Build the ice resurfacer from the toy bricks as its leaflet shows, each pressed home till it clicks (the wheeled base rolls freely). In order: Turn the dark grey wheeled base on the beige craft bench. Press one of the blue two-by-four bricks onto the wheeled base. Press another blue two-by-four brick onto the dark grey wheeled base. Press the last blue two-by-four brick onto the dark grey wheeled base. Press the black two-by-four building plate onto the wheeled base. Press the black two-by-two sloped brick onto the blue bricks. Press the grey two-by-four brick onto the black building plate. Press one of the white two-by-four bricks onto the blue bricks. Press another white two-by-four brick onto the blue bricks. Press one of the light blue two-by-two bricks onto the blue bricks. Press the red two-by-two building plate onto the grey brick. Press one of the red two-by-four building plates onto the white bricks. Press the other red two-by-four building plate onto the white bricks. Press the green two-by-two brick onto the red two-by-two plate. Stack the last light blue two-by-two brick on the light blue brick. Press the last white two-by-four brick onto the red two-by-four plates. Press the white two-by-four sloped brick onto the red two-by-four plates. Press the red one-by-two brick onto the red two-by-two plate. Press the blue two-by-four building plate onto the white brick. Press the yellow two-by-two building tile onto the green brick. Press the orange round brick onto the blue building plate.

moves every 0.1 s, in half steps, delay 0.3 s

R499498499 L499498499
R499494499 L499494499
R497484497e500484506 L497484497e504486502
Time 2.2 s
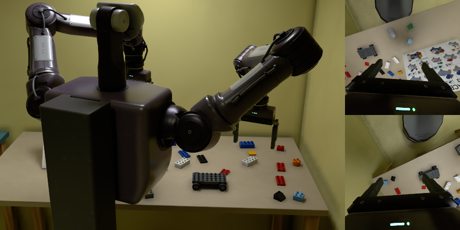C521 R567651572500600500409500541110e572558499 L468638626500600500409500540110e398558598

R497468497e500468506 L497470497e503468503
R497454497e500458506 L497456497e504458502
R499446499e497454506 L496448498e504456499
R497448500e497456506 L499448499e506458500
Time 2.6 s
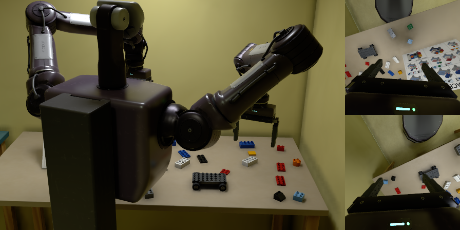C521 R567649572500600500409500541110e571557499 L468635626500600500409500540110e398556598

R497458500e498458507 L499456499e506460503
R499460499e500458506 L499460499e504460502
R499460499e500460506 L499462499e504460502
R497460497e500460506 L497462497e504462502
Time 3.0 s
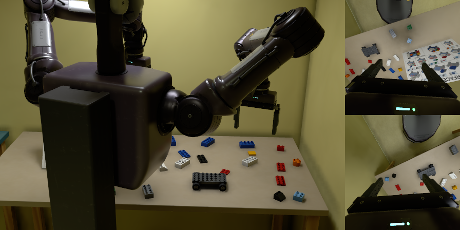C521 R567639572500600500409500541110e571547499 L468625625500600500409500541110e398547598

R497460497e500460506 L496460498e503462503
R497460497e501460507 L497460500e503462503
R499468499e502462509 L499468499e504464504
R499482499e504474510 L499482499e505476506
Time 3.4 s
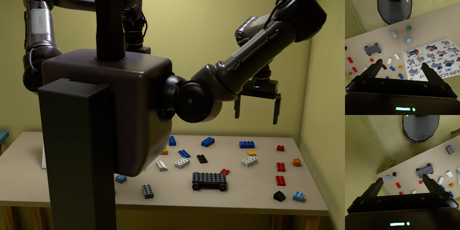C521 R567629572500600500409500541110e571538499 L468616625500600500409500540110e398538598

hold
hold
hold
hold
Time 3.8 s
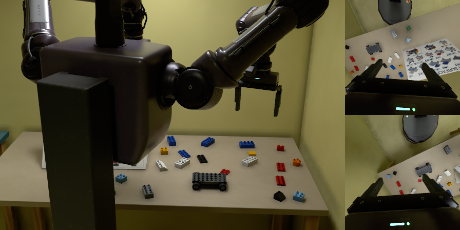C521 R567624572500600500409500540110e572531499 L468610626500600500409500540110e398530598

hold
hold
R502498496
R509498492501500499500
